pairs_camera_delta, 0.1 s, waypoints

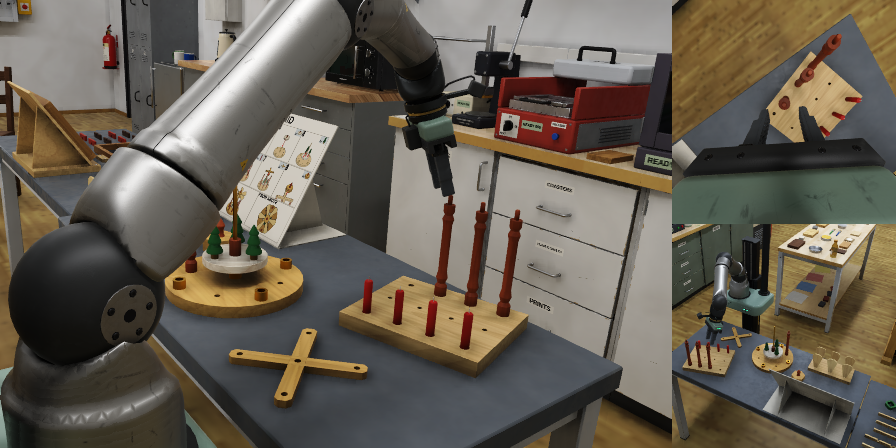R 183 -68 1079, 26 90 34, 12 32 -94, 42. Base. Camera 494, 5 -95 -31

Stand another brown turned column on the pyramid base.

position x=+0 y=-1 z=+0 rotation rx=-0.1 ry=+0.5 rz=+0.1
